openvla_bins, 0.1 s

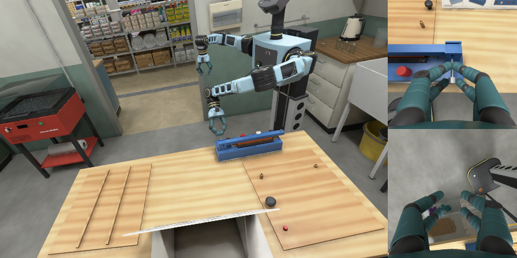R 81 -407 1417, 14 79 60, 98 -1 -22, 30, tips 19 -23 131, 19 23 131, -19 24 131, -19 -24 131. L 136 20 1037, 17 98 -12, -98 18 1, 0, tips 18 6 130, 19 -7 131, -19 -14 131, -19 14 131. Base. Camera 770, -14 -79 -60

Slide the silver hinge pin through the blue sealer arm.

128 128 128 128 128 128 68 128 128 128 128 128 128 128 128 128 128 128 128 128 130 126 127 129 130 0 128 128 128 128 128 128 128 128 128 128 128 128 128 128 128
